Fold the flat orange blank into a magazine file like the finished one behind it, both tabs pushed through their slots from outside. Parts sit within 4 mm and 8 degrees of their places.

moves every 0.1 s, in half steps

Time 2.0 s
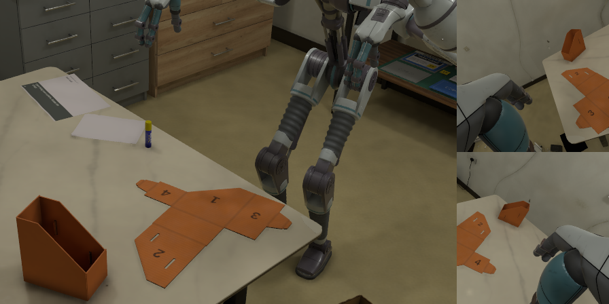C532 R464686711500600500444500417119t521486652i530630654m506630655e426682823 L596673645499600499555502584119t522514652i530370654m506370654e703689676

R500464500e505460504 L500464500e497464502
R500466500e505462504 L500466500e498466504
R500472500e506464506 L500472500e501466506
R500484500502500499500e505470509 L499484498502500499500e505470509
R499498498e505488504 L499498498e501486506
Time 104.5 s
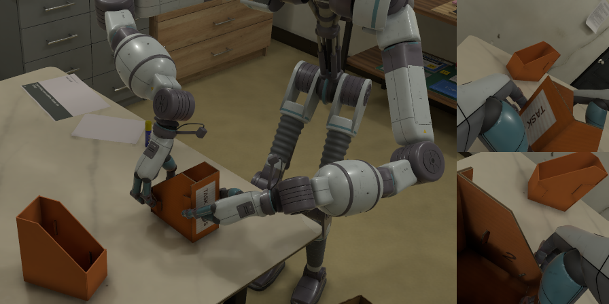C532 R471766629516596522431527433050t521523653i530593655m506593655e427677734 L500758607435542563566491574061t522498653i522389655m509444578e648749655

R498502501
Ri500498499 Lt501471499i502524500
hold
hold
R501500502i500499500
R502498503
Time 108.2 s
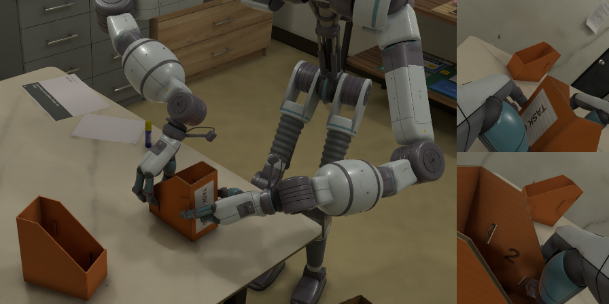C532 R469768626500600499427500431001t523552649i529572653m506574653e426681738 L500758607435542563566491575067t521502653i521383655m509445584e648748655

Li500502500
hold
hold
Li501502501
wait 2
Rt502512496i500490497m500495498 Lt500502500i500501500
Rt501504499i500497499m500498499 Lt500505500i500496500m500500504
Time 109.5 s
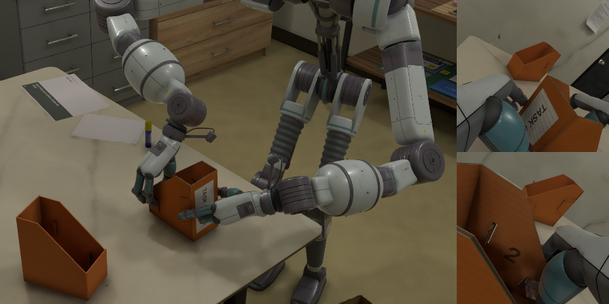C532 R469769626500600500427500431005t522550649i529574653m506575654e426681737 L500758607435542563566491575079t521509653i522374654m509446592e648749655

Rt500493501i500506500m500506500 Lt501503499i500498499
Rt499485502i500511500m500509500 Lt501505499i500496499
Rt499485503i500509501m500506501
Ri500504501
hold
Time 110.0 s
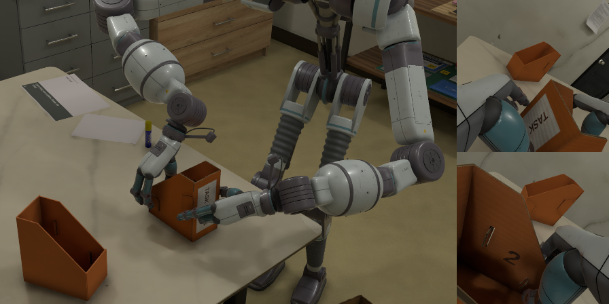C532 R469769626500600500427500431030t521534652i529584654m506583654e426681737 L500758607435542563566491575086t522514652i522371653m509446593e648748655

Rt500498501
hold
Rt500498500i500502500m500502500
Rt500497500i501503500m500504500
Rt500497500
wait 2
R500496500
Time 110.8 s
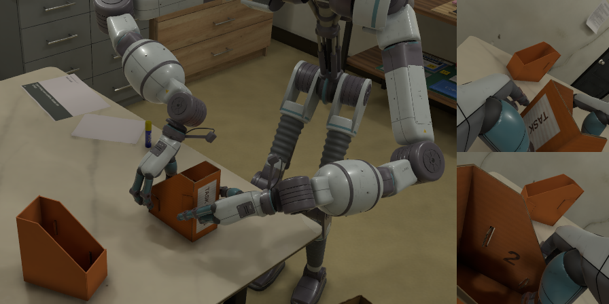C532 R469769626500600500427500431037t521530653i530587654m506587655e426681737 L500758607435542563566491575086t522514652i522371653m509446593e648748655

R500490500
R500468500 L504498495
R498448501t500498500i500502500m500501500e494470501 L512492488
R494424506t500497500i500503500m500502500e489458509 L534474468
R490416511t500498500i500502500m500501500e485456518 L559456446
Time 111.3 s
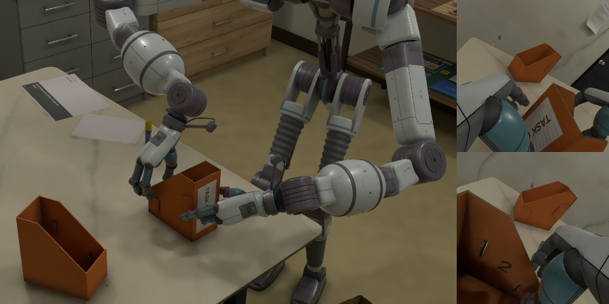C532 R468759626500600499427500431040t521528653i530588654m506588655e425676739 L503756604435542563566491575086t522514652i522371653m509446593e650747654

R483416518t500496500i500504500m500504500e484458528 L569440433
R477426523t501498500i500501500m500502500e485460533 L566438435
R471436529t501495500i499504500m500505500 L549444449
R469442530t500498500i499501500m500501500 L534464468
R466444532t500495500i500504500m500504500 L516482484
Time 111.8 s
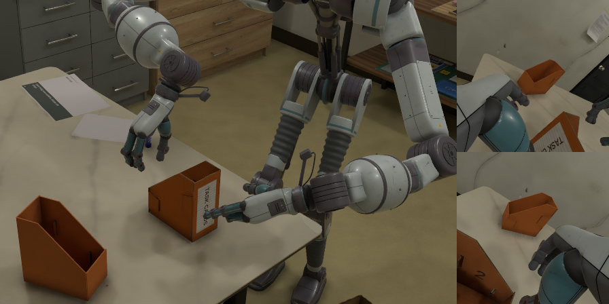C532 R463741632500600499427500431049t521524653i530592654m506593655e421667748 L517743591434542563566491575086t522514652i522371653m509446593e657740649

R466448532t500499500i500501500m500501500 L507492491
R473462528t500496500i500505500m500504500
R479472520t500495500i500505500m500505500
R490486511
R497496502
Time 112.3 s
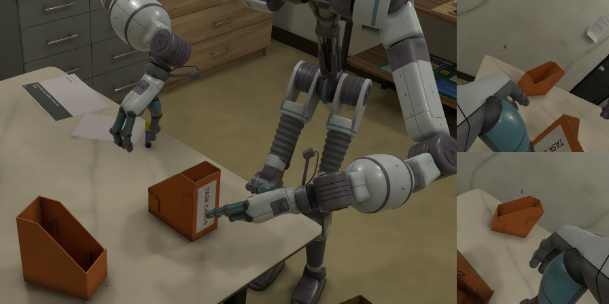C532 R456731639501600499427500431060t521518653i530598654m506599655e418663757 L518742590435542563566491575086t522514652i522371653m509446593e657739648

hold
hold
hold
hold
hold
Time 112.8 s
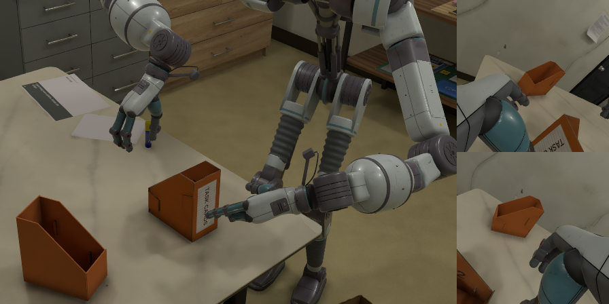C532 R456732638500600500427500431062t521517653i530599654m506599655e418663757 L518742590435542563566491575086t522514652i522371653m509446593e657739648

hold
hold
hold
hold
hold
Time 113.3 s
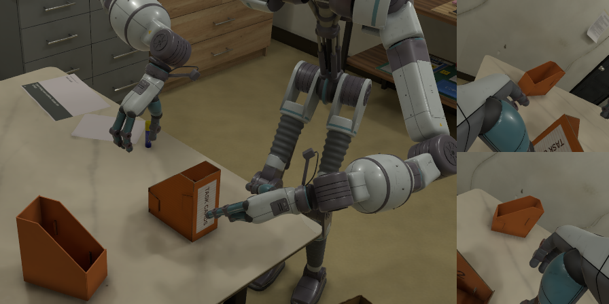C532 R456732638500600500427500431062t521517653i530599654m506599655e418663757 L518742590435542563566491575086t522514652i522371653m509446593e657739648

done
